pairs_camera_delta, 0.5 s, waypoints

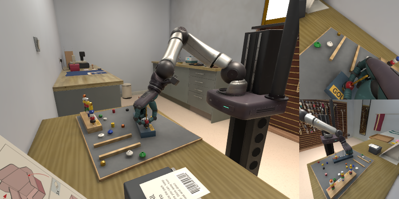R -13 100 640, 7 98 20, -88 16 -45, 6, tips 18 31 106, 18 61 108, 6 45 65, -10 42 58, -22 41 52. Base. Camera 334, -2 -96 -30

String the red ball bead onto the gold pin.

position x=+0 y=-15 z=-5 rotation rx=+0.0 ry=+0.0 rz=+0.1 grip=+1 thumb thumb_x=+0 thumb_y=-1 thumb_z=+0 index index_x=+0 index_y=+1 index_z=+0 middle middle_x=+0 middle_y=+0 middle_z=+0 ring ring_x=+0 ring_y=+0 ring_z=+0 little little_x=+1 little_y=-1 little_z=+0 | base forward=+0 left=+0 turn_left=+0.0
